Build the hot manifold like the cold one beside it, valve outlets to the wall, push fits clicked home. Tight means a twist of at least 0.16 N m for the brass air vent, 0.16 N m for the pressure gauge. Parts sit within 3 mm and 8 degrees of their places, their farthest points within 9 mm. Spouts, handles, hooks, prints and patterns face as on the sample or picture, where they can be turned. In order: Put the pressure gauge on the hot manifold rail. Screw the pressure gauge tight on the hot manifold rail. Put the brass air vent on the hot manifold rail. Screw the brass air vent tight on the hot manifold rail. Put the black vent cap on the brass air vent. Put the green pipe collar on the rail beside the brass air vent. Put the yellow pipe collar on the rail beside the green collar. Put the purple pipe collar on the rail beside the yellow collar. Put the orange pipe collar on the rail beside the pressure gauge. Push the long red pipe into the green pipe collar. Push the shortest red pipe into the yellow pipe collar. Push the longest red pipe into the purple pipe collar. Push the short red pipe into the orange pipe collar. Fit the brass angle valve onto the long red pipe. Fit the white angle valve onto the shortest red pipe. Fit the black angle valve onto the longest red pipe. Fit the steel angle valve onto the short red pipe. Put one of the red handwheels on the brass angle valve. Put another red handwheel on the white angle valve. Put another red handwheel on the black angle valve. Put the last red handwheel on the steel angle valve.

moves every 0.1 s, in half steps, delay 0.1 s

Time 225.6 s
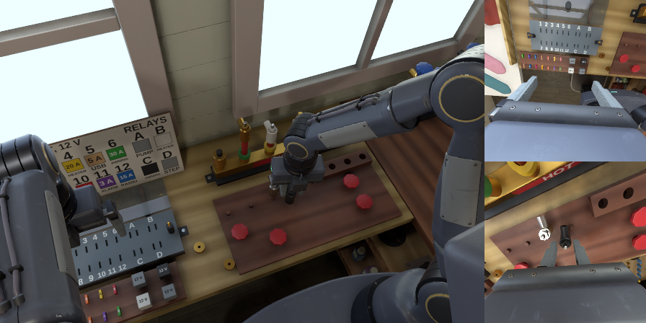C558 R529711361500600500600500506027e573592336 L434655309500600500594500534110e468583240

hold
hold
R503488499
R503470499
R500440500
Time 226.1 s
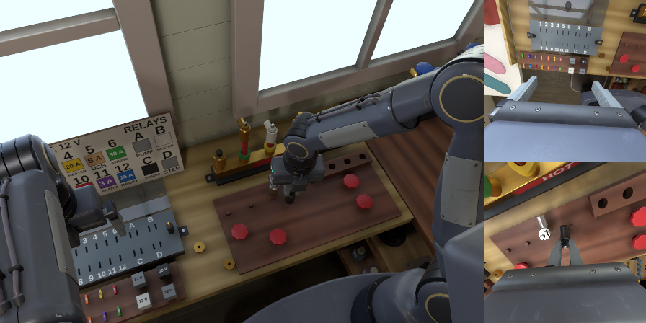C558 R529710361500600500600500506014e574592336 L434655309500600500594500534110e468583240

R502412501500498500500
R504394512500494500500
R507396532498488499500
R509406557498484499500
R511416576500482500500
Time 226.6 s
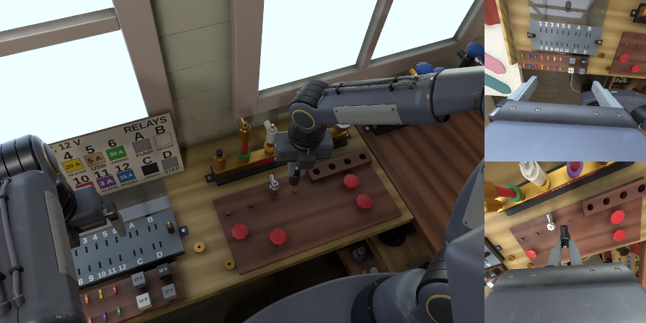C558 R530687364500600500599500511014e584586328 L434655309500600500594500534110e468583240

R513428588500480500500
R514438590500480500500
R515446593500482500500
R513460586502482501500
R511480568502486501500
